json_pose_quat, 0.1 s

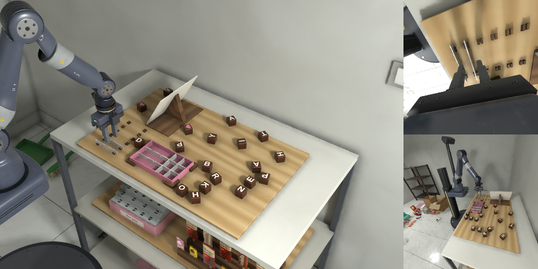R 423 -124 52, 0 0 -100, 100 -1 0, 30. Base. Camera -382 -1138 1085, 62 46 -63, 60 -80 0
{"arm": {"position": [0.423, -0.124, 0.052], "rotation": [0.000, 0.710, 0.705, 0.002], "gripper": 0.030}, "base": [0.000, 0.000, 0.000]}

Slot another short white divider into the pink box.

{"arm": {"position": [0.425, -0.124, 0.036], "gripper": 0.016}}
